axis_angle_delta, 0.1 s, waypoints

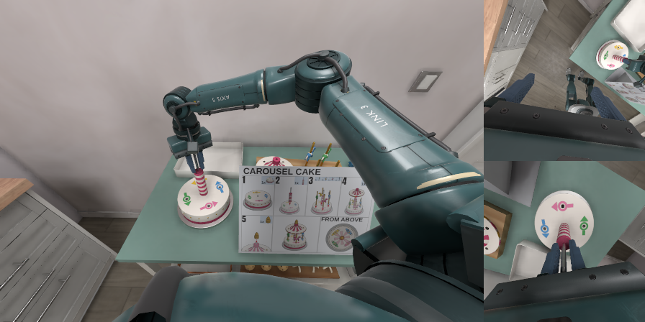R 514 -39 200, -1 0 -100, -23 97 0, 19. L 458 315 538, 0 0 -100, 0 -100 0, 110. Base. Head -22 41. Camera 108 -32 556, 70 -28 -66, -37 -93 0

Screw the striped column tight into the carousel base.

right position: 0.0 0.0 0.0; rotation: -0.01 0.00 1.00 15.5
left position: 0.0 0.0 0.0
base: 0.0 0.0 0.0
head: 0.3 -0.1
